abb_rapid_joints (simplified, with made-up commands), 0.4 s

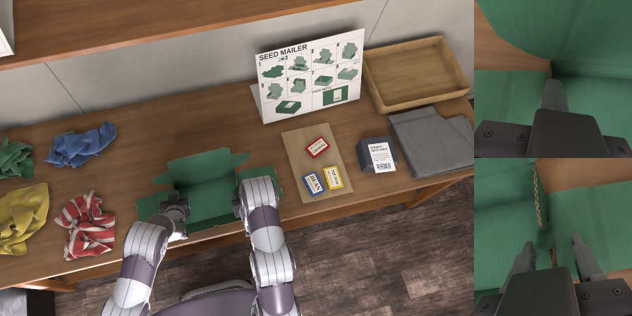R joints 3 44 27 117 -4 -46 -1, 467 -200 35, 62 2 -79, 3 -100 0, 54. L joints -26 31 41 97 28 -34 -8, 510 32 81, 69 -5 -72, -8 -100 -1, 0. Torso joints 708. Base. Camera 95 -93 1390, 36 -9 -93, -24 -97 0
T_ROB_R: MoveAbsJ [3.1,44.1,26.7,117.1,-4.1,-46.0,-0.7], v10, fine, tool0;
T_ROB_R: g_MoveTo 54.0;
T_ROB_L: MoveAbsJ [-26.3,31.2,41.1,97.0,27.9,-34.2,-7.8], v10, fine, tool0;
T_ROB_L: g_MoveTo 0.0;
Set_torso [708.0];
Set_base [0.0,0.0,0.0];

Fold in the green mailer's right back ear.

T_ROB_R: MoveAbsJ [2.6,48.2,23.0,109.2,-4.2,-38.6,0.2], v150, fine, tool0;
T_ROB_L: MoveAbsJ [-26.2,31.7,41.0,96.5,27.9,-33.9,-7.9], v10, fine, tool0;
Set_base [0.1,-0.1,0.0];
